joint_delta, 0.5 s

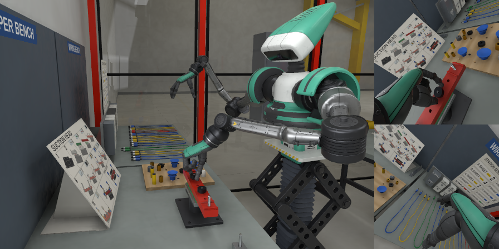R joints 13 58 40 114 67 -108 2, 377 -480 305, 0 0 -100, 100 0 0, 96, tips 15 -12 123, 21 106 124, 4 106 125, -13 107 122, -28 104 102. L joints 66 60 -74 120 55 -58 35, 464 125 98, 1 -1 -100, -87 50 -1, 4, tips -2 -34 124, 32 -63 126, 7 -44 70, -10 -40 64, -21 -40 57. Torso joints 310. Base. Camera 687 1006 463, -21 -96 -20, -98 22 1

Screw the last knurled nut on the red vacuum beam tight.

Rt500500500 L500500500500500500500510t517505499i484495499m500500499r500500500l500500500 B500500500
